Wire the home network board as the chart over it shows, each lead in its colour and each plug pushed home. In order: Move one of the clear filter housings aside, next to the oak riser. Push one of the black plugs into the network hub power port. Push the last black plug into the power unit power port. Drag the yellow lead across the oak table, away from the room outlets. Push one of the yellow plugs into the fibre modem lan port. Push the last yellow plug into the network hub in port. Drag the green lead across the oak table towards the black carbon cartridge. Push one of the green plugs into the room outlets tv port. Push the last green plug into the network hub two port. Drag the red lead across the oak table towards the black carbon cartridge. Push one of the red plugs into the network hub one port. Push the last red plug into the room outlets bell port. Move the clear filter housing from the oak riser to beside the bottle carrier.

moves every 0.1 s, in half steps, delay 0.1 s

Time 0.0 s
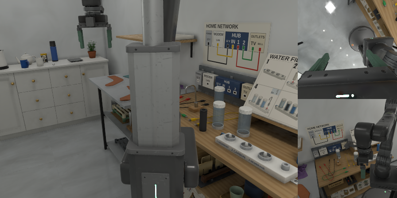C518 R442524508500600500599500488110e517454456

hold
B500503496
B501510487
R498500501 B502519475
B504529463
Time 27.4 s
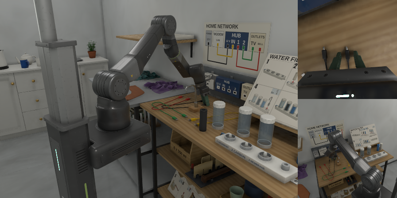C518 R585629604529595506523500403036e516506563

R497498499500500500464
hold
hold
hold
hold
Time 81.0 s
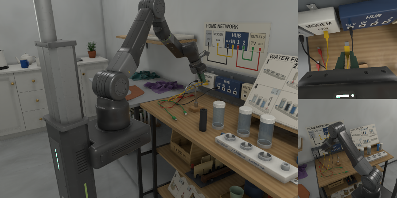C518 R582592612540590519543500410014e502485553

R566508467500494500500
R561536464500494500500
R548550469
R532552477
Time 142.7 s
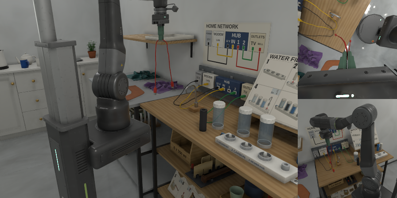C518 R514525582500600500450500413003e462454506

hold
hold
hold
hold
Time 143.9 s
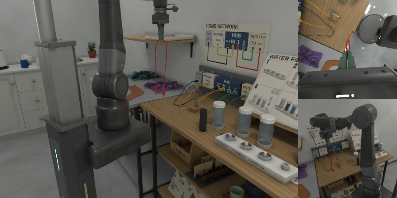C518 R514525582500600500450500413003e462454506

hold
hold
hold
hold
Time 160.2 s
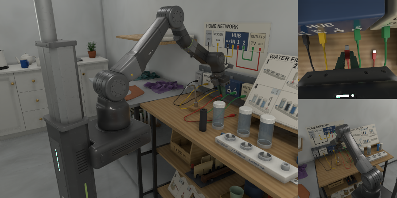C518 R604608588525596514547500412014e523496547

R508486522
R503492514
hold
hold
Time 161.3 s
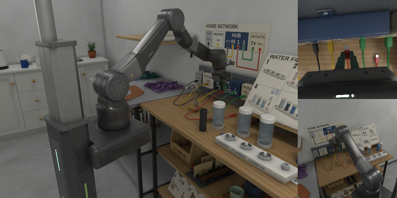C518 R608606594526596514547500412014e524499549

R519498510
R519500512
R519498510
R519500510501500497500
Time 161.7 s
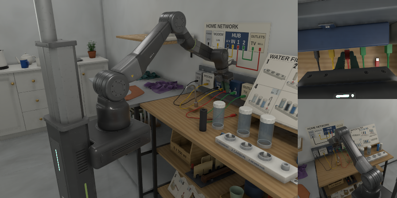C518 R612606596526596514548500412014e526503550

R519500510502500495500
R518500508
hold
hold
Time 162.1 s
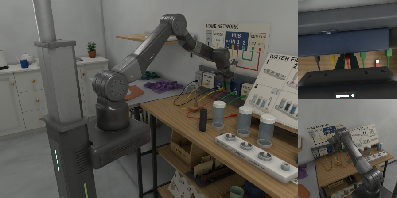C518 R614606597526596514547500412014e527505551

R505500502
R497500497
R494500496
R495500498501500497500
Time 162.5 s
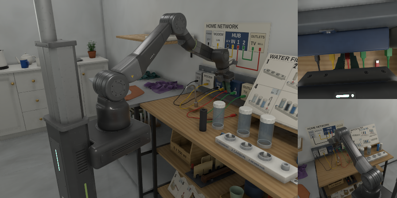C518 R614606597527595515547500412014e527504551

hold
R497498497
R497498497500500500514
hold
hold
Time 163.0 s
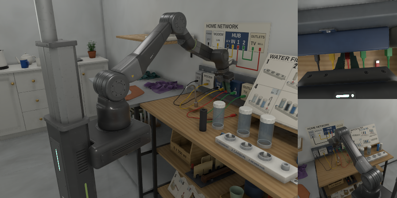C518 R614606597528595515547500412014e526503550

hold
hold
R497492499
R494484496
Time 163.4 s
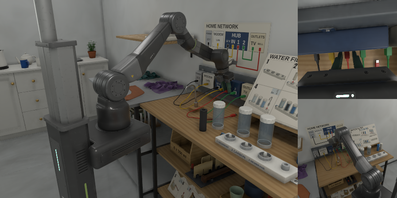C518 R613606596528595515547500412028e526503550

R490476485
R488472468501500497503
R486472450
R482476434503502497505
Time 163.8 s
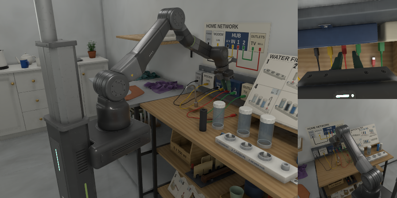C518 R611601592529594515548500412028e524498548

R481488422503504497500
R479500416502504495500
R483508425
R486510441
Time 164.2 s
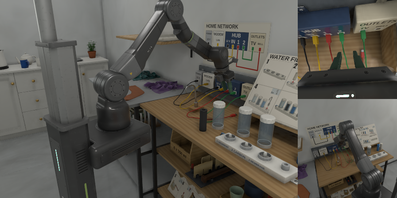C518 R607599574532593517545500411033e521488538

R490512463499500498500
R492512479
R496506491
R499500496
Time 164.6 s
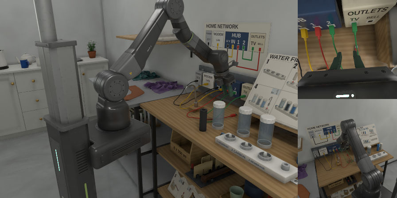C518 R606602567533593517546500411033e521486535

hold
hold
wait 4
R496508501501502502500
R497522499
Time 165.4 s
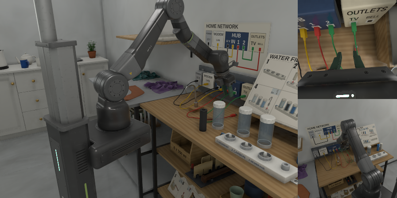C518 R606602567533593517545500411033e521486535

R499542496499502503500
R501556491499502503500
R510558481499502503500
R516554468
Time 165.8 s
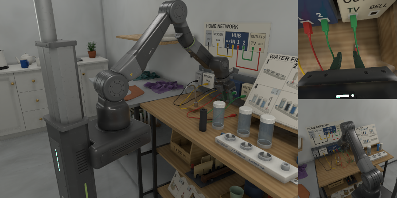C518 R607612566531594515544500410033e525491537

R516550464
R515548465
R509544478
R504536488
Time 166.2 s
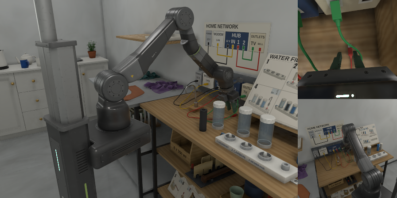C518 R611624559531594515544500410033e533498536

R500522496
R499514498
hold
hold
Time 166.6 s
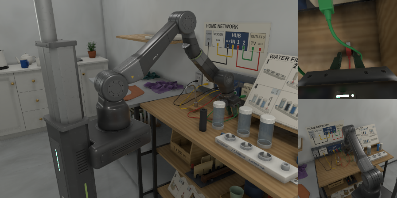C518 R611629558531594515544500410033e535502536

R497498499500500500467
hold
hold
hold
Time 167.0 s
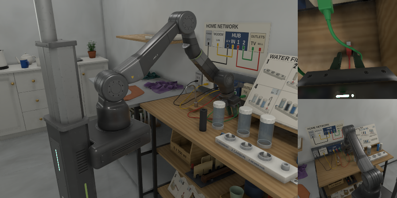C518 R611629558531594515544500410031e536502536

hold
hold
R498496501
R498490501
R496478501
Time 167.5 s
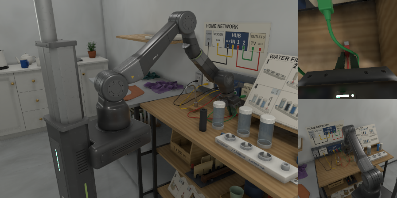C518 R611629558531594515543500410014e536502536

R495462504
R495450504
R495456504
R497468503
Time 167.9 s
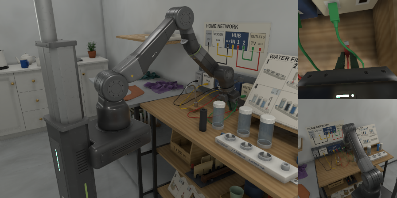C518 R611620559531594515543500410014e532497535

R499484503
R498494501
hold
hold
R492492507
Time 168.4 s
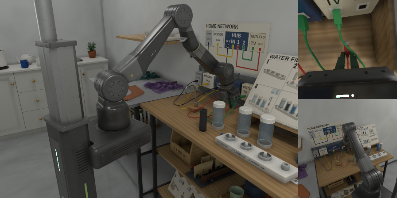C518 R610618559531594515544500410014e531495534

R486486514
R482472520
R481458522500498500500
R480440520
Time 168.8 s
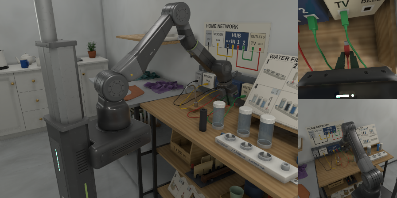C518 R608613562531594515544500410014e528493535

R487432511500498500500
R505434490500496500500
R524446472
R538468460500498500500
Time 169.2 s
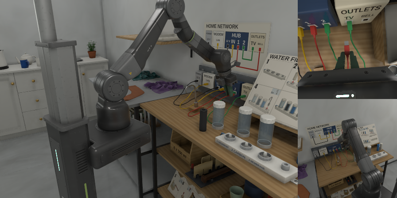C518 R607600563530594516546500411014e522486533

R548490456499498498500
R550512462
R545524472
R536530487
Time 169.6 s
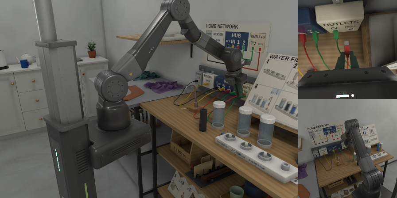C518 R618599554530594516547500412014e527487528

R526528497
R515520501501498497500
R507512502
R503504501500500500500
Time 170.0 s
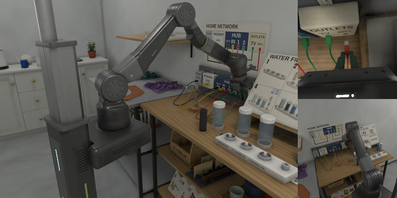C518 R624605553531594517547500412014e533494528

R498500501
hold
hold
R498498501
R506498504
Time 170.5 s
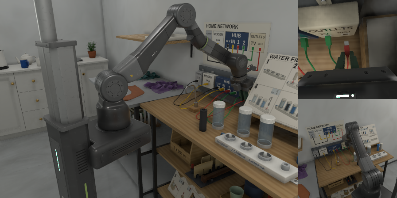C518 R624606554531594516547500412014e533495528

R512498510
R517498511
R517498511
R519498510
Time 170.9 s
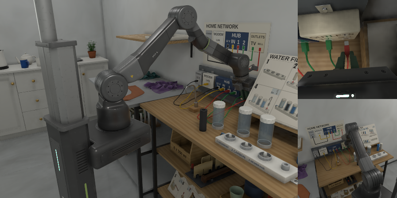C518 R627606556531594516547500412014e535497529

R519498510
R519496510501500497500
R521498511
R519498512502500495500
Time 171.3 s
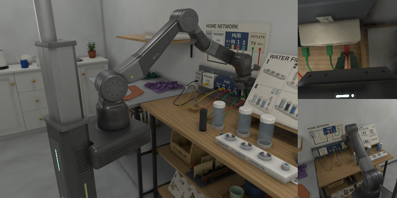C518 R631606557530594516547500412014e537500530

R514500510
hold
R514500510504500494500
hold
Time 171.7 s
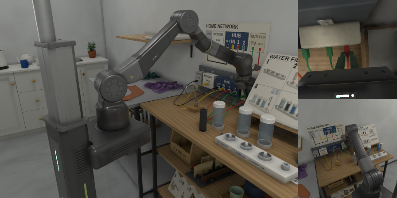C518 R631606558530594516547500412014e538501531

hold
R506500504
R497500499
R496498500
R496498500501500497500
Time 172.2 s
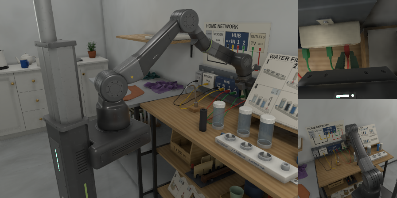C518 R631606558531593517547500412014e537500530

hold
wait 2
R496498500500500500514
hold
hold
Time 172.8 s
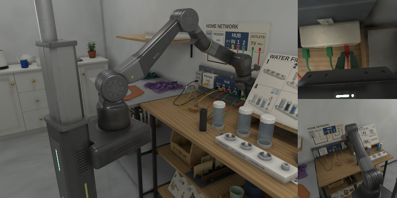C518 R631606558532593517547500412014e537500530

hold
hold
R496490500
R492478496500500500507
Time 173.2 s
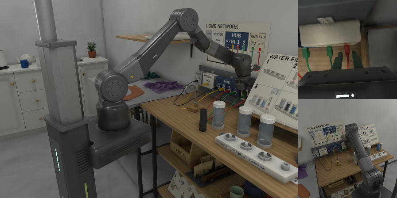C518 R631606557532593517547500412028e537500530

R479464491
R465454485499500503514
R442448477498500505500
R427444470496500506517
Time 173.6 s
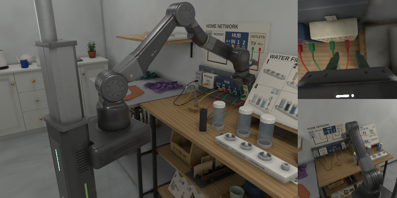C518 R625598555531594517547500412049e532493528

R416446465495500508500
R412452458495500510511
R420460447495500510500
R432466433493500511503
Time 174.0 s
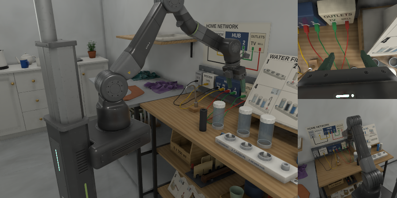C518 R607587546525596514547500412077e520479522

R448478419493500511500
R465488406495500510500
R479496397495500510500
R490498393493500511500
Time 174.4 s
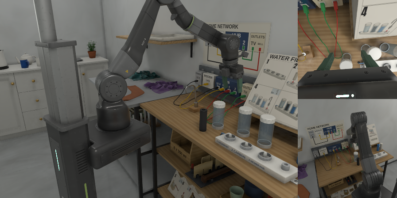C518 R598583528518598510547501412080e513472514

R503500394493500509500
R517500397493500509500
R534502402493500511500
R549504407493500511500
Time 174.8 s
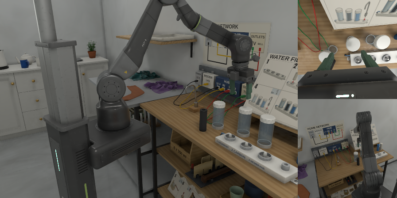C518 R600583505510599506547500412080e516472505

R556506411493500511500
R556510417495500508500
R549516431496500506500
R537518445495500504500
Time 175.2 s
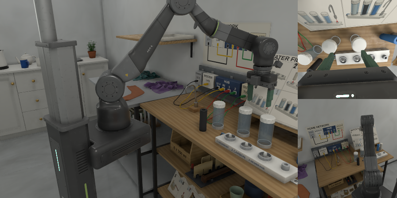C518 R613585485502600502548501412080e529482497

R525516463
R514512480498500501500
R504506492500500500500
R499500498
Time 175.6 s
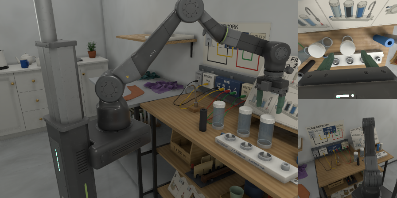C518 R618589478500600500548500412080e536489494

hold
hold
R498508501
R498518501
R498532501
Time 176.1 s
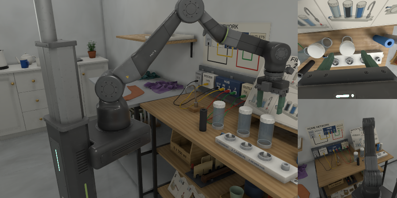C518 R619590478500600500548500412080e537489494

R498542501
R498546501
R498542501
R496532501
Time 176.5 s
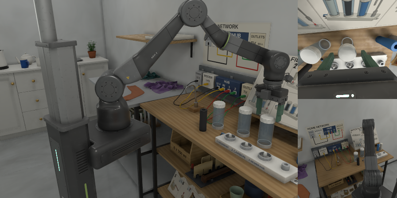C518 R619599478500600500548500412080e540493494

R496518500
R497508499
hold
hold
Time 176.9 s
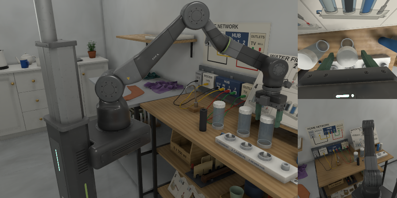C518 R619604478500600500548500412080e542495494

R496496501500500500493
hold
hold
hold
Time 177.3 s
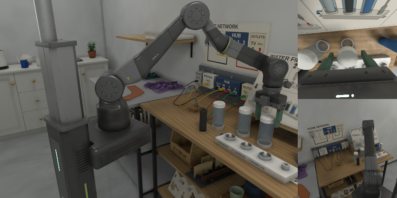C518 R619604479500600500548500412080e542495494

R497498499500500500493
hold
R497498499500500500493
R498498501
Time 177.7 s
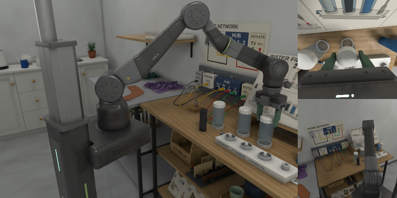C518 R619604478500600500548500412059e542495494

R498498501500500500493
hold
R497498499499500498493
hold
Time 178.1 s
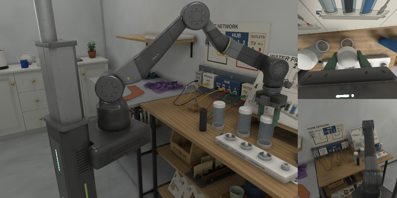C518 R619604479500600500548500412056e542495494

R496498501500500500500
R498498501500500500504
hold
hold
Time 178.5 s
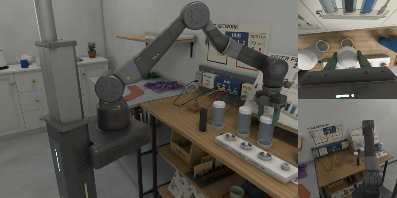C518 R619604479500600500548500412055e542495494

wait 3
R496492500
R496484500500500500500
R498468501
R498452501
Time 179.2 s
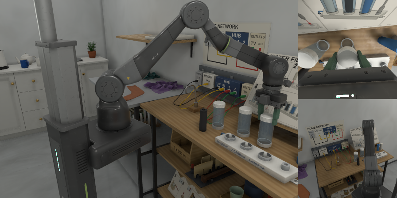C518 R618602478500600500548500412056e541494494

R496434501
R496418501
R496408501
R494404502
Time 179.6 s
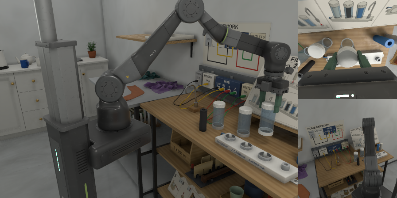C518 R619587479500600500548500412056e536489494

R489410511
R485418523
R478432543
R469448561
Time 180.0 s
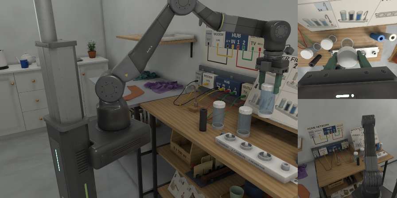C518 R616568482500600500547500412056e529482495

R462464581
R458478593
R461486600
R464490603
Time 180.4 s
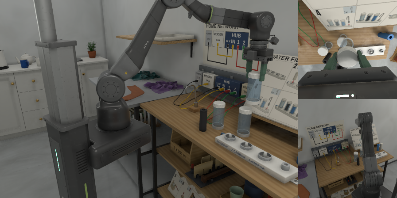C518 R608561501500600500548499412056e521475502

R470494607
R474498608
R479500608
R479500608
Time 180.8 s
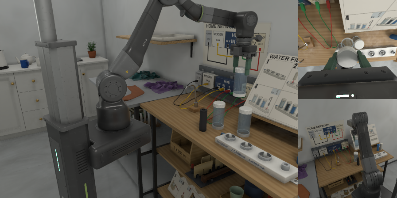C518 R603561524500600499548499412056e515473511

R479500608
R479502608
R475504605
R471506600
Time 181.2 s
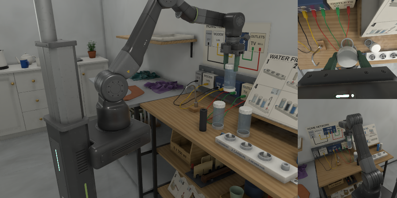C518 R598562549500600499548499412056e514475521

R467508595
R464512592
R462514587
R464516582
